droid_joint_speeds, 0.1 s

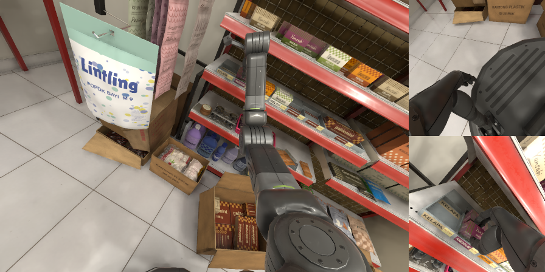R joints 83 53 4 73 -8 -89 23, 568 -746 821, -1 -41 -91, 39 -84 37, 23, tips 15 29 123, 24 68 125, 6 68 124, -10 43 56, -22 41 51. L joints -26 14 -14 121 10 -47 2, 170 131 304, -35 -13 -93, -91 28 31, 96, tips 15 12 123, 21 -106 124, 4 -106 125, -13 -107 122, -28 -104 102. Torso joints 27. Base. Head -48 29. Camera 287 -70 1049, 30 -65 -70, -66 -67 34

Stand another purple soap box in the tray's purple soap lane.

[0.02, 0.03, 0.08, -0.16, 0.07, 0.20, 0.00, 0.91, 0.000, 0.000, 0.000, 0.000, 0.000, 0.000, 0.000, 0.000, 0.000, 0.000, 0.000, 0.000, 0.000, 0.000, 0.000, 0.00, 0.00, 0.00, 0.00, 0.00, 0.00, 0.00, 0.00, 0.000, 0.000, 0.000, 0.000, 0.000, 0.000, 0.000, 0.000, 0.000, 0.000, 0.000, 0.000, 0.000, 0.000, 0.000, 0.000, 0.000, 0.000, 0.00, 0.00, 0.00]
